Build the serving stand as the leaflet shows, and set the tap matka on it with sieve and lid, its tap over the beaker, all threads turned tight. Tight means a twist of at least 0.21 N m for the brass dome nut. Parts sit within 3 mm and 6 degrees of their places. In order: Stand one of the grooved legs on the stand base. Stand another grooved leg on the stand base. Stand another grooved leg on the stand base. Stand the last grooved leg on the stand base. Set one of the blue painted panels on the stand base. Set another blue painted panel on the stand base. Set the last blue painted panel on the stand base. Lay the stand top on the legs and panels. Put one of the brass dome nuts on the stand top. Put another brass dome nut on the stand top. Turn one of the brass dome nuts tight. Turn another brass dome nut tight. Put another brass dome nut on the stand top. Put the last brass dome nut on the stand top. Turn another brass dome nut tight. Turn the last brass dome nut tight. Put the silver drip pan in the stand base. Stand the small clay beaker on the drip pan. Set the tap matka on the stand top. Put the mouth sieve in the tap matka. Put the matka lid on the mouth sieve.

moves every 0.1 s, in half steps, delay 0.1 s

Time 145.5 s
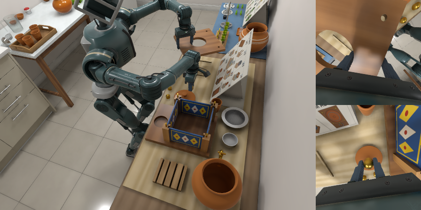C550 R527704449500600499466499406027e480639390 L526685520501600500403500477074e496643588

R409438498
R417446488
R436460483
R458474486
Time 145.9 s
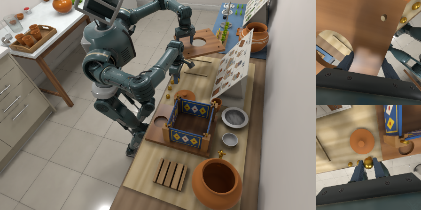C550 R507690449500600499466500406027e472631383 L526685520501600500403500477074e496643588

R479486492
hold
hold
hold
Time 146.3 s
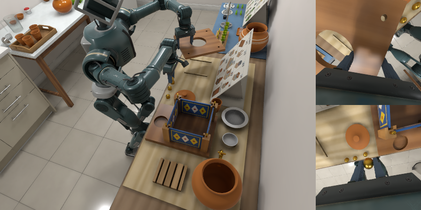C550 R502686447500600500466499406027e469630380 L526685520501600500403501477074e496643588

hold
hold
B499496494
B497489483
B495481472
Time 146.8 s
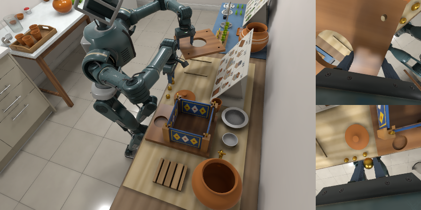C550 R501686446500600499465499406027e468630379 L526685518501600500402500478074e496643587

B493475462
B492471455
B491469452
B491468451
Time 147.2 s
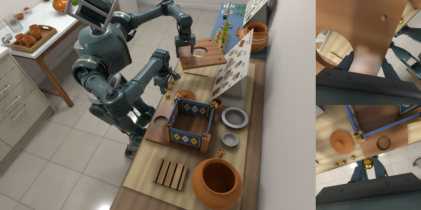C550 R490686424500600500454499411027e452630364 L524685493500600500400500490074e502643568

B491470454
B492474459
B494479468
B496486478
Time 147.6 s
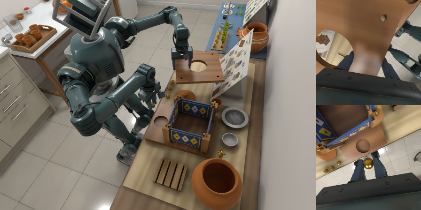C550 R474686401500600500442500419027e424630345 L517685464501600500400501505074e506643538

B498493490
B501496493
R500498502 B504492486
L500496498501500496500 B506483473
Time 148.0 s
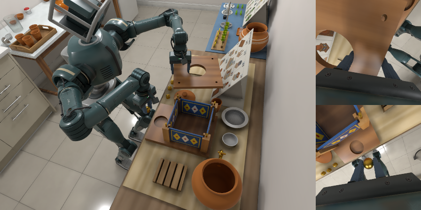C550 R471686397500600499440499420027e420630342 L516685459501600499400501507074e507643534

B507475462
B509470454
B510468450
B510468449
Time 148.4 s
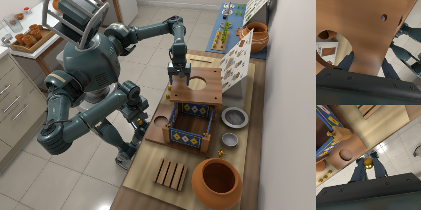C550 R460686377500600500431500428027e406630331 L512685434501600500402501519074e512643512

B509469452
L500494500 B508473458
B506479467
B504486478
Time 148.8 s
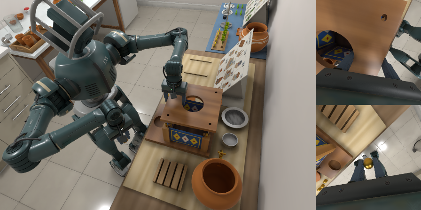C550 R445687356500600500421500438027e384630317 L505685404501600500405501532074e515643481

B502494490
hold
hold
L502496502499500496500
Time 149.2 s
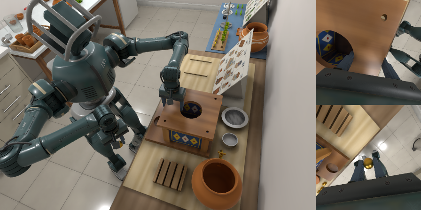C550 R442686352500600500420500440027e377630314 L503685399501600500406501535074e515643472

hold
hold
hold
hold
L501498504
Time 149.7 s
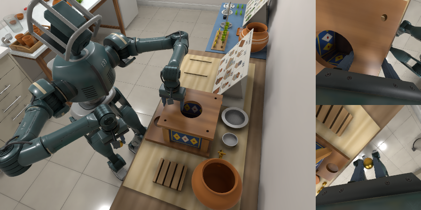C550 R442686352499600500420499440027e378630314 L503685400501600500406501535074e515643473

L503504507497500493500
L501510504
L500512502
L500516500
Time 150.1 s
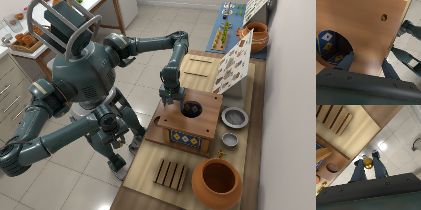C550 R442686352499600500420499440027e377630314 L503687401502600500406502535074e516644474

L500520500
L500520500
L500520500
L500520500
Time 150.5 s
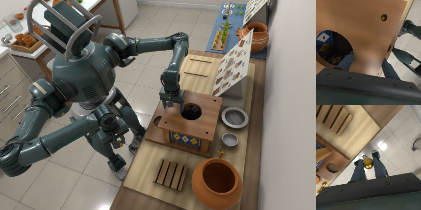C550 R442686352499600500420499440027e377630314 L503692401502600500406502535074e516646474

L500518500
L500508500
hold
hold
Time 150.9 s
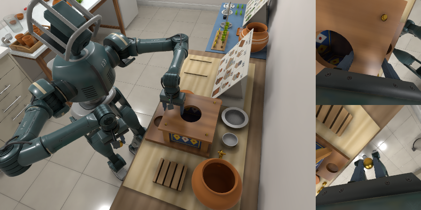C550 R442686352500600500420500440027e377630314 L503695401502600500406502535074e516648474

L502498500
L502500500500500500514
hold
L500500500
hold
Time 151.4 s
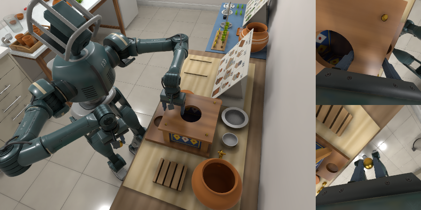C550 R442686352500600500420500440027e377630314 L503695401501600500406501535083e516648474

hold
hold
L500494500
L500474500
L501452504500496500500
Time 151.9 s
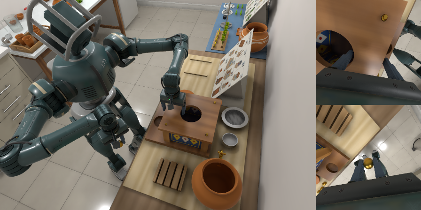C550 R442686352500600500420500440027e377630314 L503695400502600500406502535088e516648474

L501440529498476500500
L501442557498454500500
L502468584500434500500
L502494596500422502460
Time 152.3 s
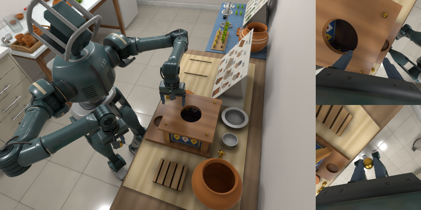C550 R442686352500600500420500440027e377630314 L503683407502600499402502518088e515643480

L501510598500418502460
L500516594500416502460e473504595
L501518590500416502500
L502518586500416500460
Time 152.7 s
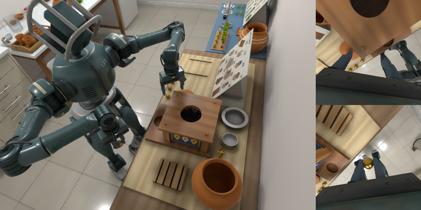C550 R442686352500600500420500440027e377630314 L504684427502600499409501459087e512644501

L500520584500416500466
L500520582500416502500
L501518580500416502500
L501520580500416502500
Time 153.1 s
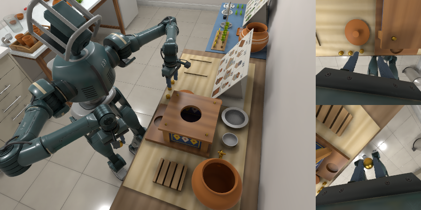C550 R442686352500600500420500440027e377630314 L504689448501600499458500409046e499647525

L501522580500418500500
L503524580502418500500
L501530580502416502500
L501536580500416502500e419508558
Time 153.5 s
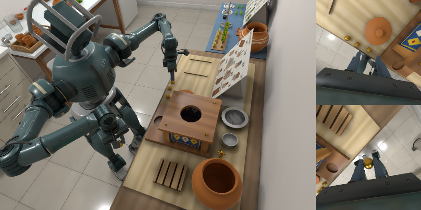C550 R442686352500600500420500440027e377630314 L504693463502600499511499401044e487649536

Re500500500 L501544578500416500500e415510551
L502552576500418500500e417508541
L501566567500420500500
L501576555500424500500
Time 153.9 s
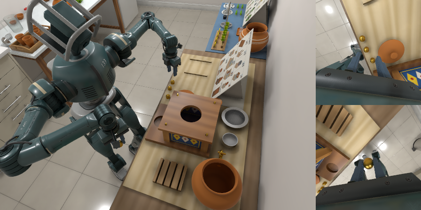C550 R442686352500600500420500440027e377630314 L505703480501600499567499426044e469650547

L501568535500442500500
L499552516500460500500
L499528504500480500500
L500510500
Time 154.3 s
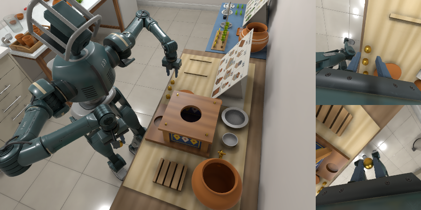C550 R442686352500600500420500440027e377630314 L505717488501600499593499463044e462649550

hold
hold
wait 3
L502498500
hold
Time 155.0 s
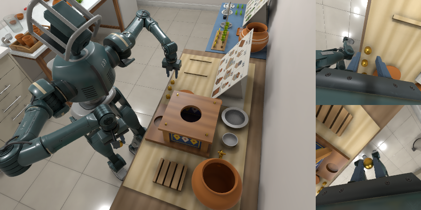C550 R442686352500600500420500440027e377630314 L505719488501600499594499465044e463648550

hold
hold
L498522500
L498544500
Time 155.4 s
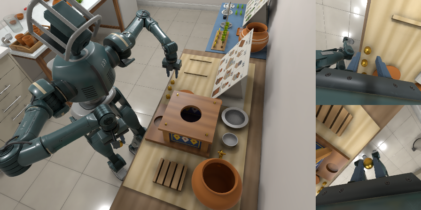C550 R442686352500600500420500440027e377630314 L505719488501600499594499465044e463648550

L498550502500498502500e515504495
L498546502e515506495
L498538500500500500500e513504496
L498530500
